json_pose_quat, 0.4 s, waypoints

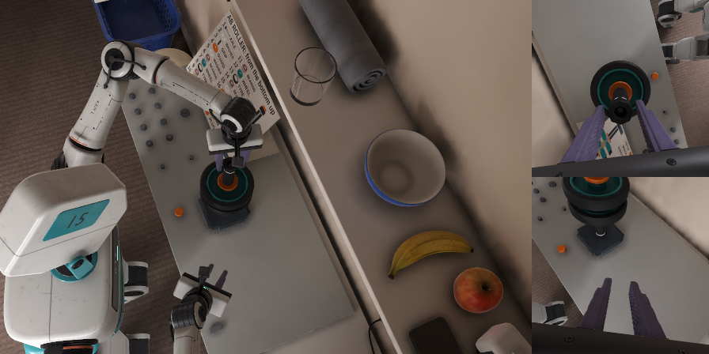R 387 -3 215, 31 53 -79, 87 -50 0, 29. L 438 252 355, 0 0 -100, -100 -9 0, 51. Base. Camera 312 -303 1586, 16 38 -91, 99 -11 13
{"right": {"position": [0.387, -0.003, 0.215], "rotation": [0.161, -0.819, -0.473, -0.283], "gripper": 0.029}, "left": {"position": [0.438, 0.252, 0.355], "rotation": [0.001, 0.740, -0.673, -0.002], "gripper": 0.051}, "base": [0.000, 0.000, 0.000]}

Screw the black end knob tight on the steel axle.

{"left": {"rotation": [-0.001, 0.958, -0.288, -0.003]}}
